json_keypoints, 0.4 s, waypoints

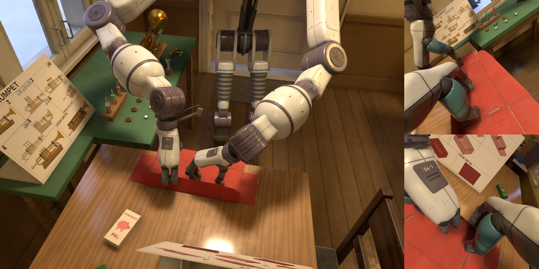R 671 -335 801, -19 1 -98, 97 -13 -19, 50, tips 21 23 153, 30 93 154, 6 93 154. L 674 -218 762, 0 0 -100, 23 97 0, 50, tips 21 -22 153, 30 -93 154, 6 -94 154. Camera 1324 -274 1591, -72 4 -69, 4 100 1
{"right": {"points": [693.8, -336.8, 918.7, 636.7, -330.4, 807.6, 704.9, -339.8, 794.2], "thumb": [20.8, 22.6, 153.1], "index": [30.0, 93.2, 154.2], "middle": [6.0, 93.1, 154.4]}, "left": {"points": [674.6, -218.1, 881.9, 682.6, -184.2, 761.8, 666.3, -252.6, 762.0], "thumb": [21.5, -22.5, 152.8], "index": [29.7, -92.6, 154.5], "middle": [6.2, -93.8, 154.2]}}

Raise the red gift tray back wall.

{"right": {"points": [627.6, -328.7, 940.2, 592.4, -321.2, 820.7, 660.2, -331.7, 819.8], "thumb": [20.9, 22.7, 153.2], "index": [30.3, 89.3, 153.6], "middle": [6.0, 92.9, 154.3]}, "left": {"points": [674.2, -219.1, 869.7, 683.8, -179.6, 750.2, 666.3, -255.6, 749.1], "thumb": [20.6, -19.5, 153.8], "index": [28.8, -101.6, 155.5], "middle": [6.3, -93.9, 154.2]}}
